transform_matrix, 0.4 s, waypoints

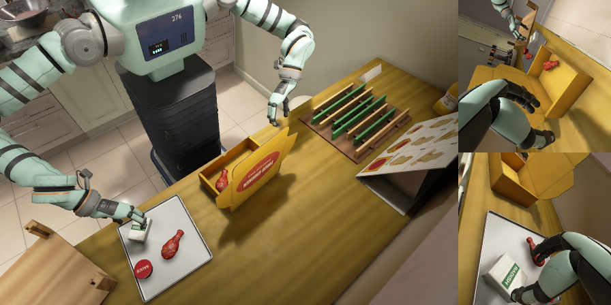R 481 -373 819, 12 -2 -99, 68 73 7, 54, tips 13 6 105, 18 73 106, 4 73 105. L 500 142 895, 34 3 -94, -16 99 -3, 40, tips 13 -13 104, 18 -65 105, 4 -65 106. Base. Camera 822 -278 1445, -47 33 -82, 60 80 -3
right matrix: -0.718 0.685 0.125 0.481 0.688 0.725 -0.019 -0.373 -0.104 0.072 -0.992 0.819; gripper: 0.054; thumb: 0.013 0.006 0.105; index: 0.018 0.073 0.106; middle: 0.004 0.073 0.105
left matrix: -0.926 -0.163 0.341 0.500 -0.162 0.986 0.032 0.142 -0.342 -0.026 -0.939 0.895; gripper: 0.040; thumb: 0.013 -0.013 0.104; index: 0.018 -0.065 0.105; middle: 0.004 -0.065 0.106
base: 0.000 0.000 0.000

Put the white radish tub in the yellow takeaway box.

right matrix: -0.718 0.685 0.125 0.485 0.688 0.725 -0.020 -0.369 -0.104 0.072 -0.992 0.767; gripper: 0.063; thumb: 0.013 0.002 0.105; index: 0.018 0.076 0.105; middle: 0.004 0.077 0.105
left matrix: -0.925 -0.163 0.342 0.500 -0.162 0.986 0.032 0.142 -0.343 -0.025 -0.939 0.895; gripper: 0.039; thumb: 0.012 -0.014 0.104; index: 0.018 -0.066 0.105; middle: 0.004 -0.065 0.105
